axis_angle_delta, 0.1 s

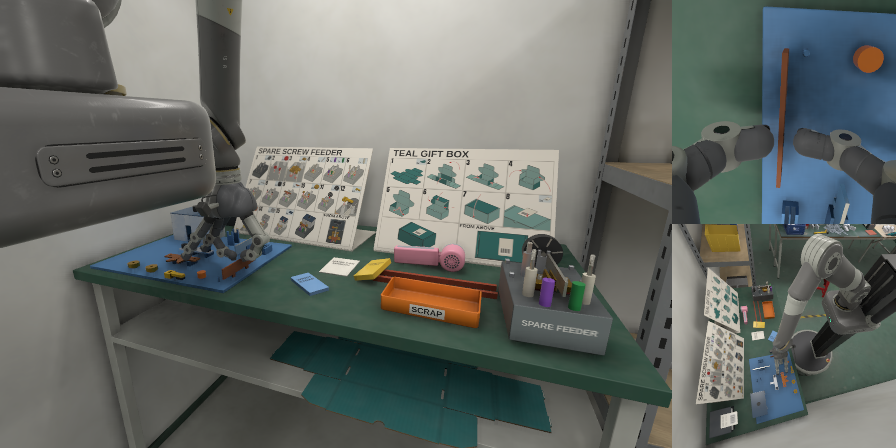R 481 187 841, 0 -6 -100, -7 100 -6, 14, tips 0 -20 158, 30 124 157, 0 17 160, -30 123 159. Base. Camera -99 -325 1130, 87 40 -27, 42 -91 -1

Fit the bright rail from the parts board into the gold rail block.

position: 0.1 0.1 1.4; gripper: 1.4; thumb: 0.0 0.0 0.0; index: 0.0 0.0 0.0; middle: 0.0 0.0 0.0; ring: 0.0 0.2 -0.2
base: 0.0 0.0 0.0
